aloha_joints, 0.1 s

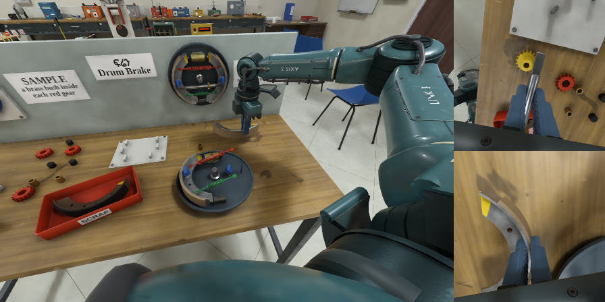R joints 109 53 -116 87 -78 80 -50, 509 -333 78, 1 0 -100, -99 17 0, 6. L joints 103 51 -97 68 96 -97 -91, 544 392 154, 0 0 -100, 96 -30 0, 10. Torso joints 302. Base. Head -29 43. Camera 103 -40 436, 65 -35 -68, -48 -88 0
[1.806, 0.896, -1.685, 1.189, 1.682, -1.695, -1.580, 0.09, 1.904, 0.929, -2.029, 1.522, -1.362, 1.391, -0.875, 0.05, 0.302, 0.000, 0.000, 0.000, -0.498, 0.746]

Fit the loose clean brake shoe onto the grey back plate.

[1.807, 0.897, -1.684, 1.190, 1.683, -1.695, -1.580, 0.00, 1.944, 0.934, -1.998, 1.524, -1.353, 1.451, -1.015, 0.00, 0.302, 0.000, 0.000, 0.000, -0.496, 0.746]
